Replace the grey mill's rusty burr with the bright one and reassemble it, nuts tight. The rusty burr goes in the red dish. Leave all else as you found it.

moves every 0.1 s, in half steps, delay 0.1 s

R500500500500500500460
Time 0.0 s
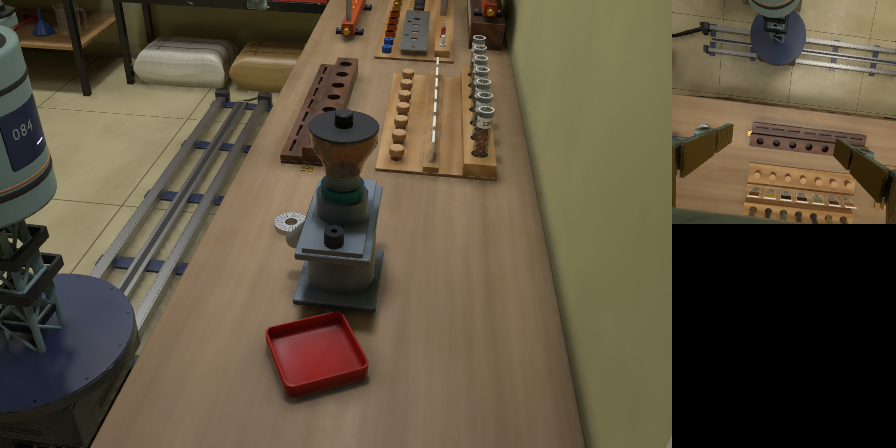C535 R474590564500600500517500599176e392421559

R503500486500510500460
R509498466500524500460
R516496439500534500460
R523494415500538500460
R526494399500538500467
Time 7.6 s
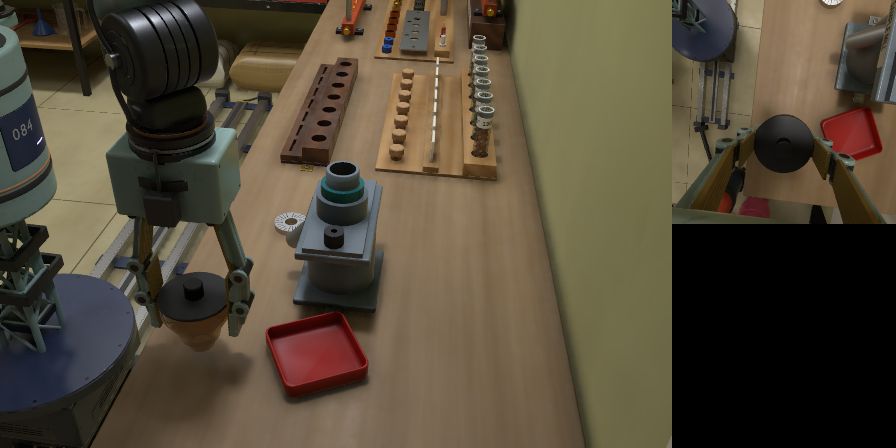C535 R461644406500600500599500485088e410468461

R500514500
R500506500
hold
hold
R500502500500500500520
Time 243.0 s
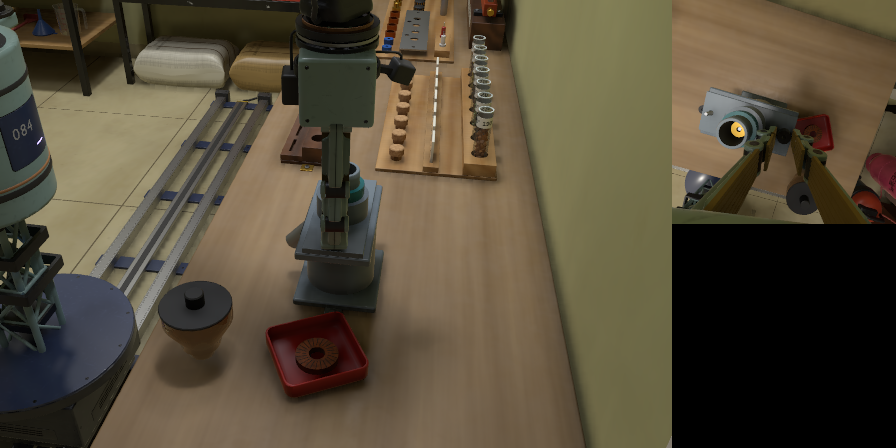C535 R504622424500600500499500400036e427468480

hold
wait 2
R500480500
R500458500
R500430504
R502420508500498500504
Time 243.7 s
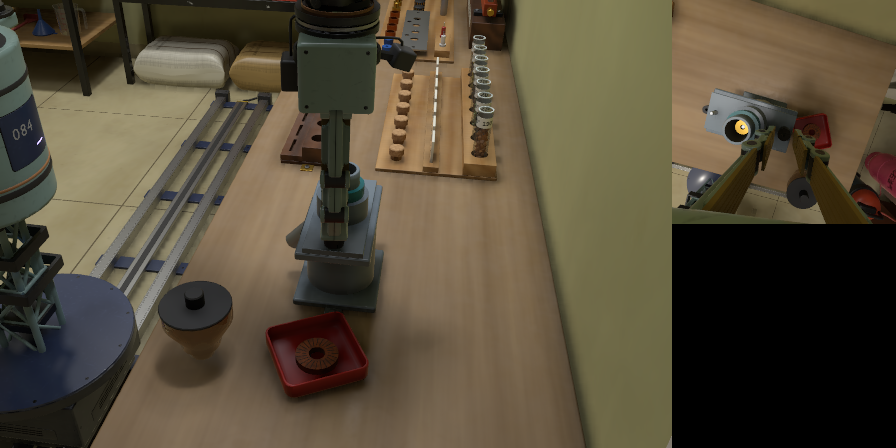C535 R504617425500600500499500400036e425466481

R501430522500486500500
R500452540500472502500
R503478568500464502500
R504490590500462502500
R504496604502464502500
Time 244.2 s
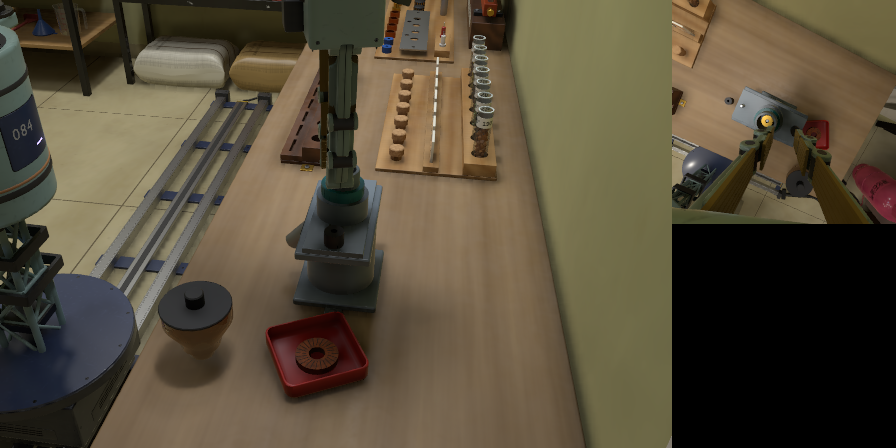C535 R504604435500600499519499402040e421457489

R504500606502464500500
R504510604502464500500
R502522602502464500500
R504544594502464502500
R503558586504464502500
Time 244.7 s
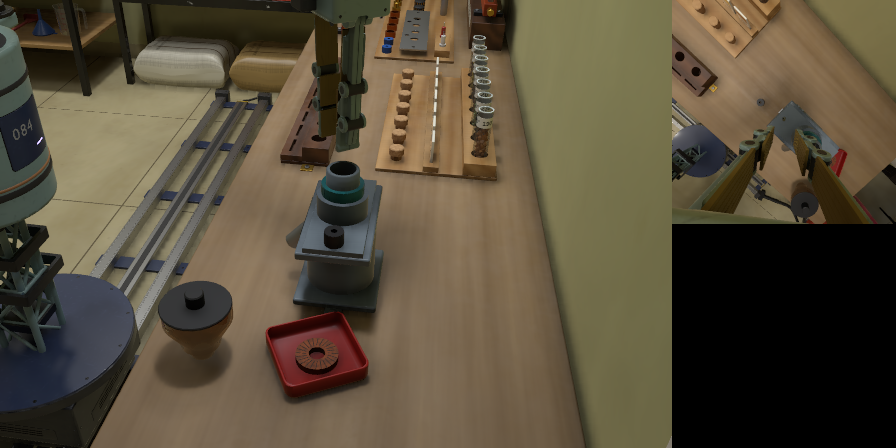C535 R505606462501600499549498413040e421449504

R505570578504464500500
R503578570502464500500
R501582564502464500500
R502590552502464500500
R501594534502464500500
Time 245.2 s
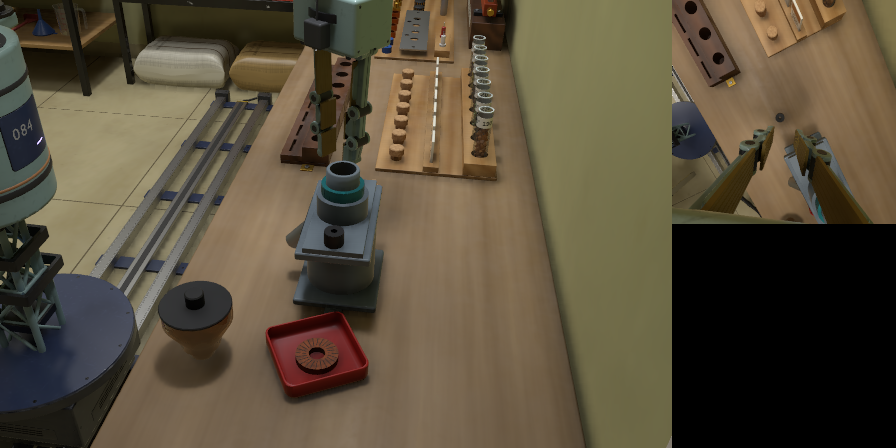C535 R506626481500600499575500434040e430454511

R499592518502466500500
R500574508502474498500
R500550504502482498500
R500522500502490498500
hold
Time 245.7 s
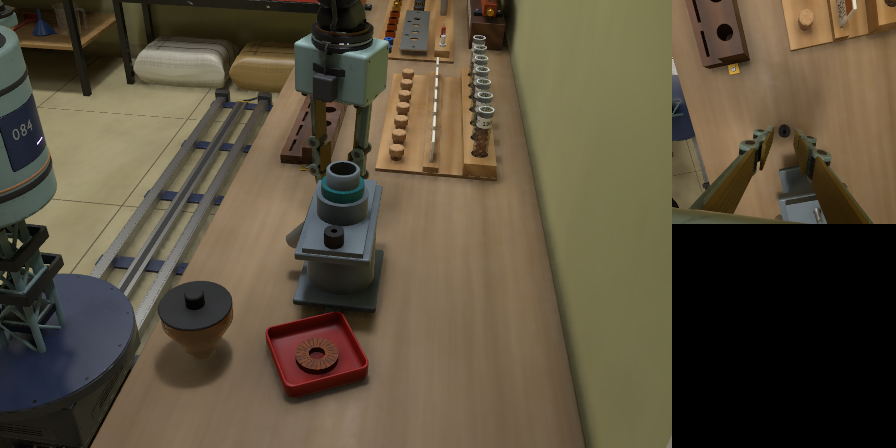C535 R506645485499600500589500454040e440465510

hold
hold
R500522500
R500540500
R502546500
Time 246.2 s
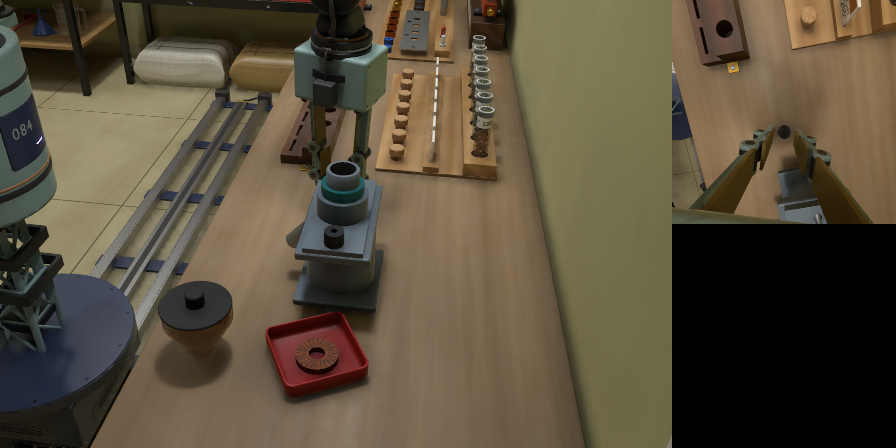C535 R506647484500600500589500454040e441467509

R500532500
R500514500
R500506500
hold
R500500500498500500460
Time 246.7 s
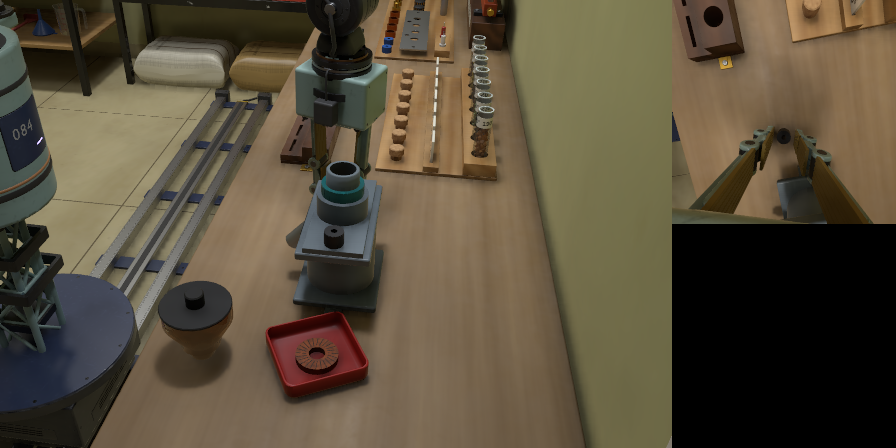C535 R506653484500600500589500454040e445471508

hold
R500500500500500500500
hold
hold
hold
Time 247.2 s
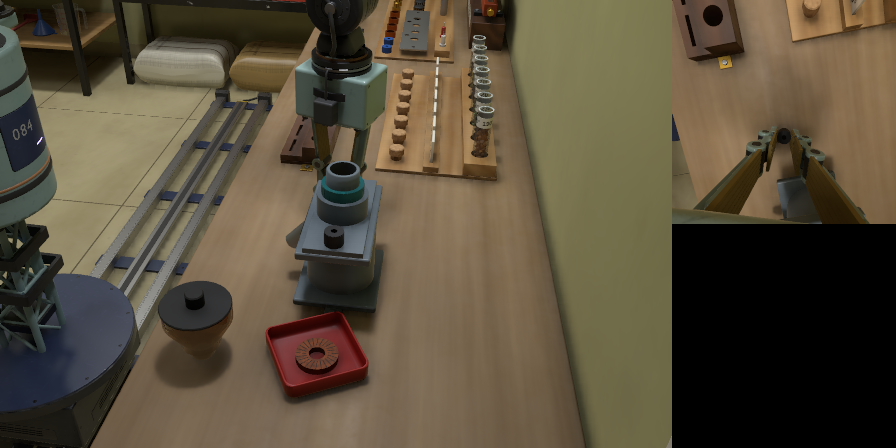C535 R506653484500600500589500454025e445471508

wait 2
R500486500
R500468498500498500500
R500442492500486500500
R503428484500474500500
R503418478500468502500
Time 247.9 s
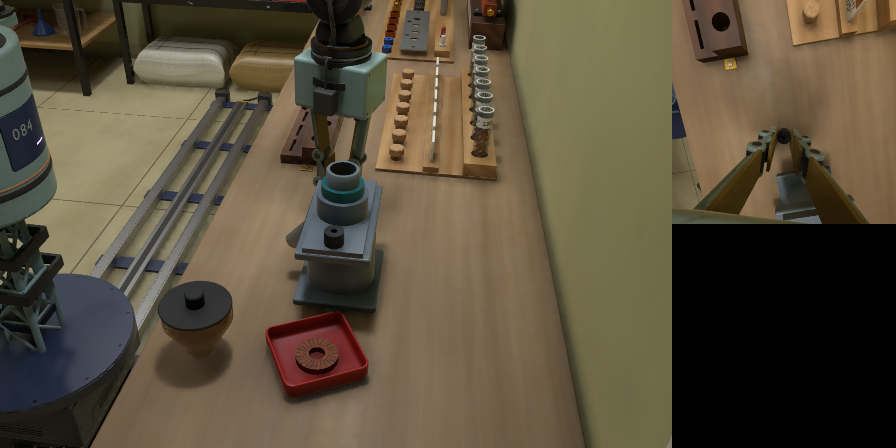C535 R506647484500600500591499458024e441467509

R505414472500468502500
R505414470500468502500
R505416468502466500500
R505428464500466500500
R506440458500468502500
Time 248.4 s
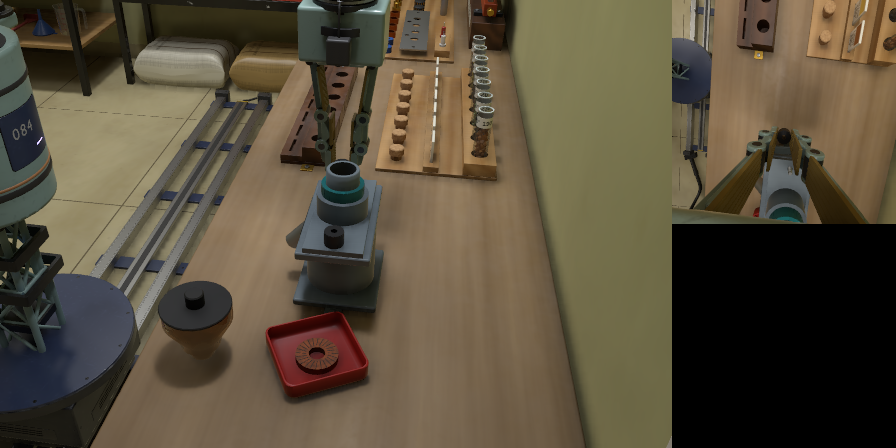C535 R507625477500600500599500486024e431456509

R508458448500468502500
R510474442500468502500
R508494450500474500500
R505506464498478498500
R503510482498458498500
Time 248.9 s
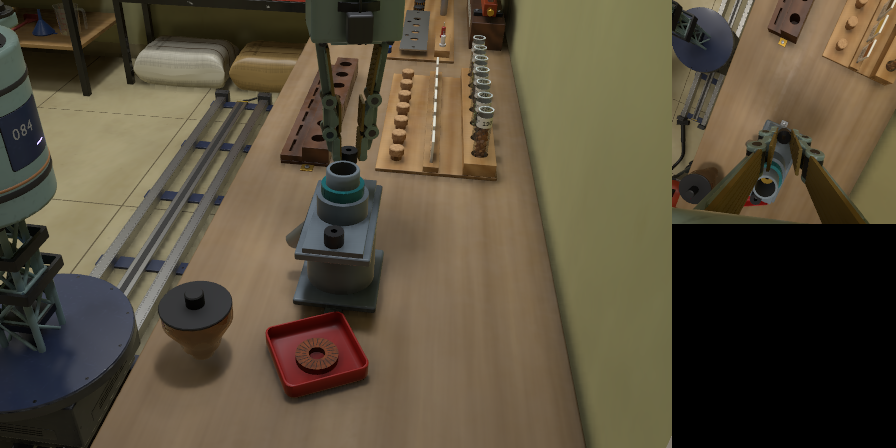C535 R509615464499600501599501514024e428456503

R502504494498434500500
R500500500498422500500
R500500502498420500500
R500500502500420500500
R500500500500422500500
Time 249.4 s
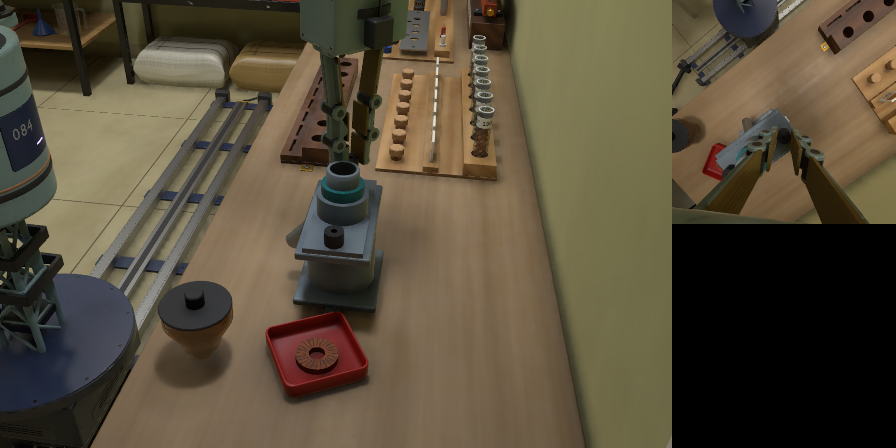C535 R510616462500600500577500564024e428456503

R500500500502422500500
R500500500500426500500
R500502500500452500500
R500500500
R500500500500498500500
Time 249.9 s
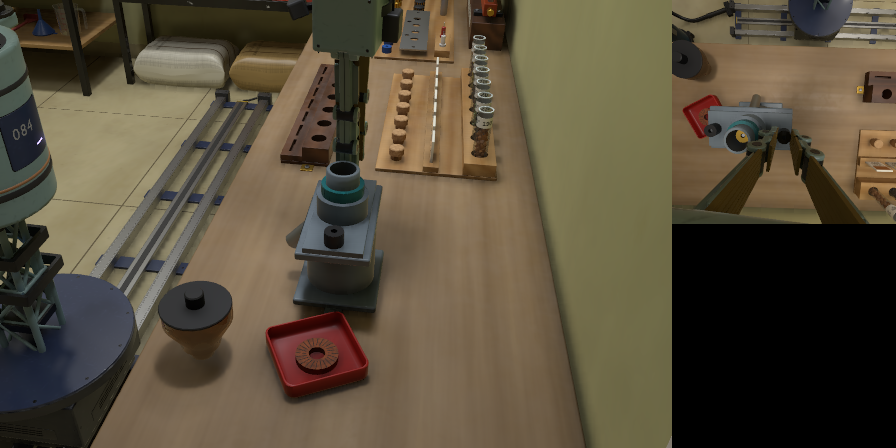C535 R510616462500600500524500597024e428456502

R500500500500500500500
hold
hold
R500508500
R500516500500498500500
R500518500
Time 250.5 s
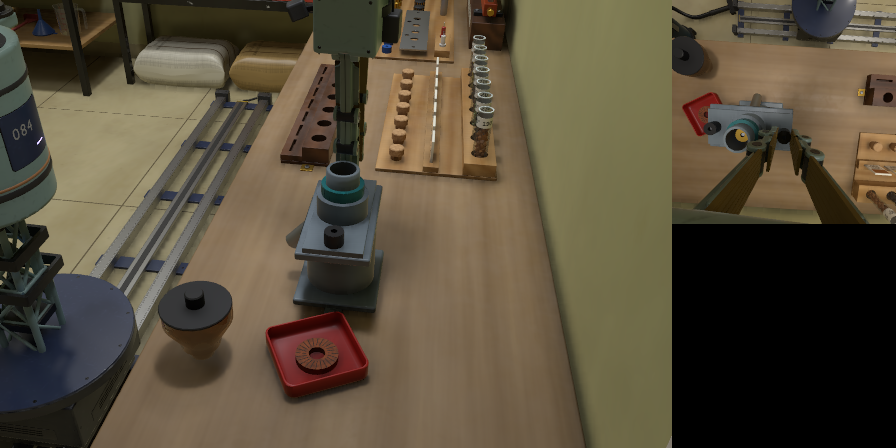C535 R510617462500600500523500597024e429457502

R500514500
hold
hold
hold
R500506500
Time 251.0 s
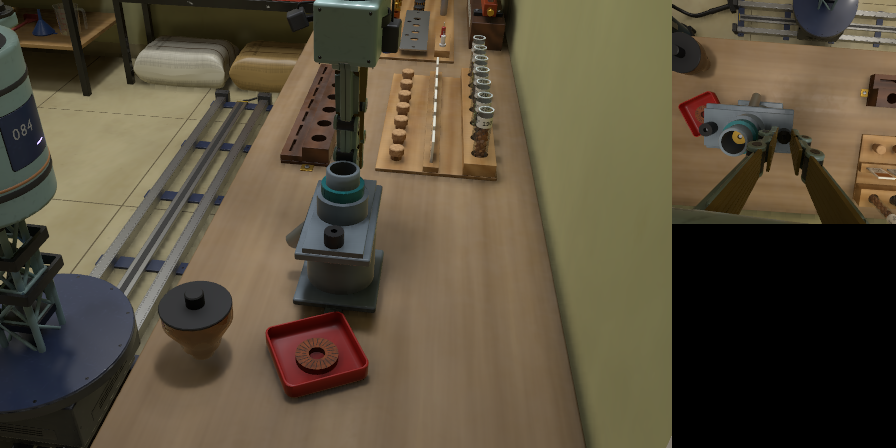C535 R510620462500600500522500598024e430458502

R500512500
R500514500500502500500
R500508500500510500500
R500504500500538500500
R500504500500566500500
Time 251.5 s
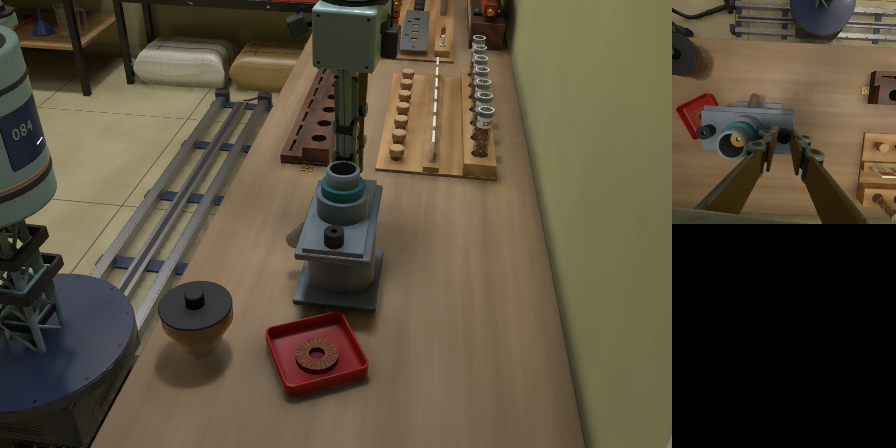C535 R510622462500600500527500596024e430459501

R500504500500580500500
R500504500500584500500
R500504500500584500500
R500504500500584500500
R500504500500584500500
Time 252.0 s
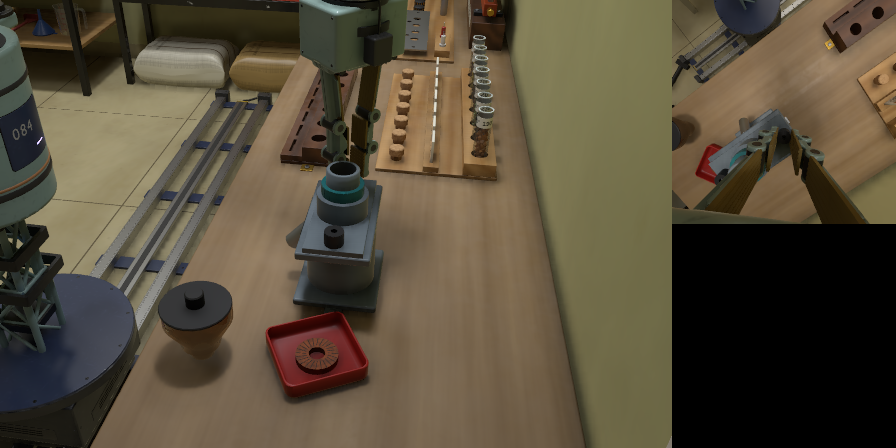C535 R510622462500600500584500555024e430459501

R500504500500584500500
R500504500500584500500
R500502500500584500500
R500502500500584500500
R500502500500586500500
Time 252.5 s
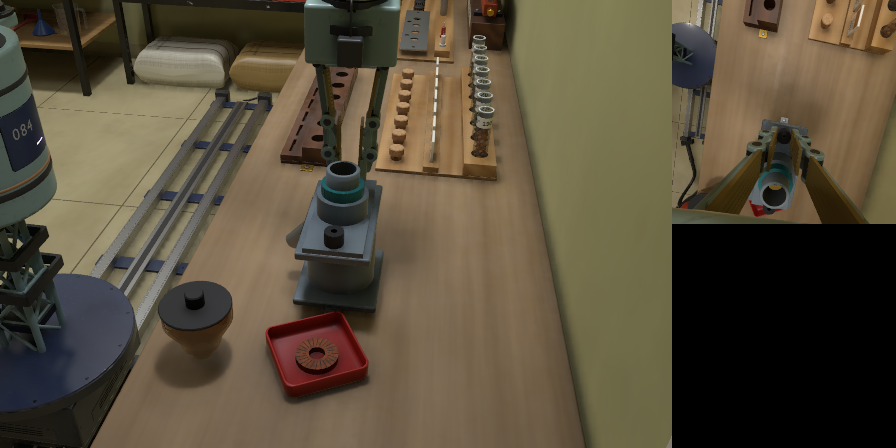C535 R510622462500600500599500483024e430459501

R500502500500586500500
R500502500500586500500
R500502500500586500500
R500502500500588500500
R500502500500588500500
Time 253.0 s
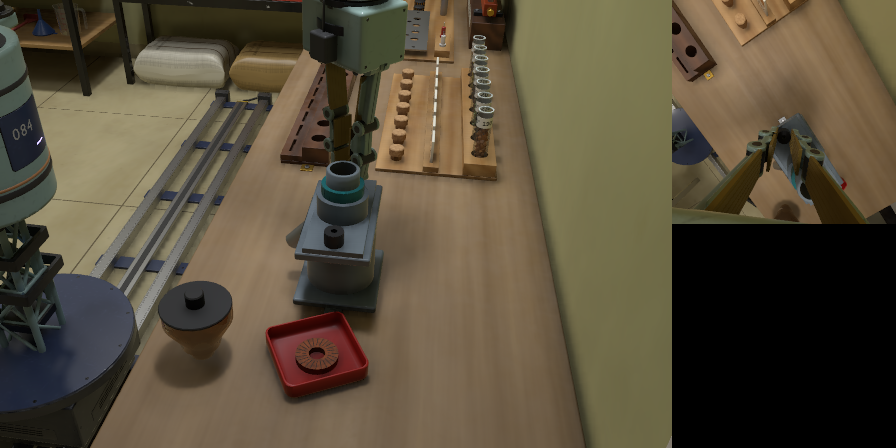C535 R510622462500600500558500419024e430459501

R500502500500588500500
R500502500500586500500
R500502500500586500500
R500502500500568500510
R500502500500536500509
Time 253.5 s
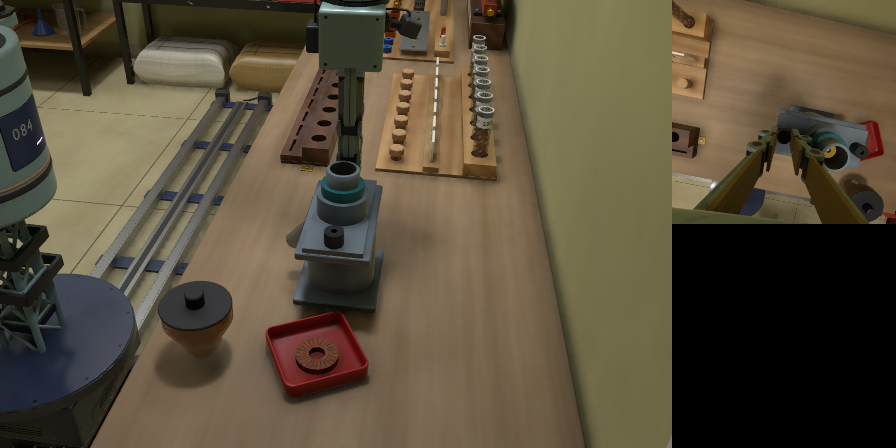C535 R510622462500600500484500401024e431459501

hold
hold
hold
hold
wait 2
R500500500500466500500
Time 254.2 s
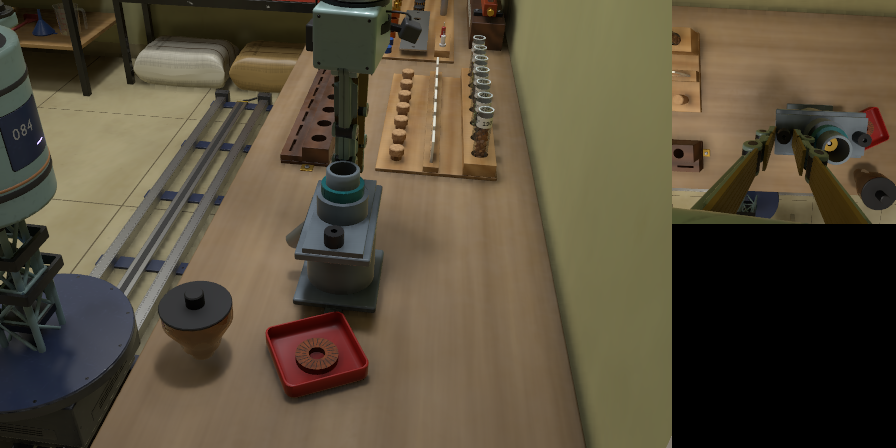C535 R510622462500600500475500403034e431459501

R500500500500430500500
R500500500500414500500
R500500500500414500500
R500500500500416500500
R500500500500416500500
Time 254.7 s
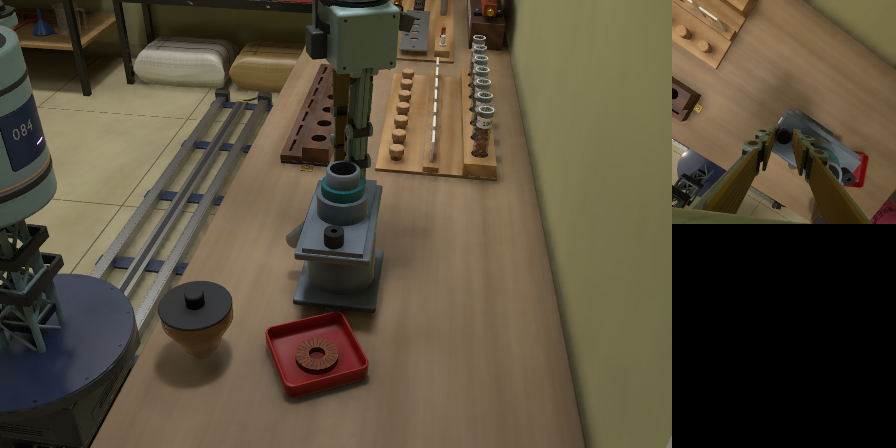C535 R510622462500600500537500407034e431459501

R500500500500414500500
R500500500500414500500
R500500500500416500500
R500500500500416500500
R500500500500414500500
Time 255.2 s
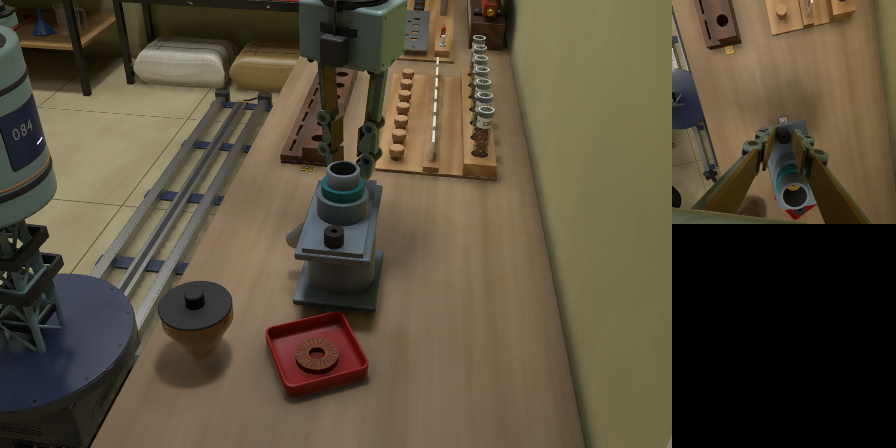C535 R510622462500600500591499459034e430459501

R500500500500414500500
R500500500500414502500
R500500500500416502500
R502500500500416500500
R500500500500416500500
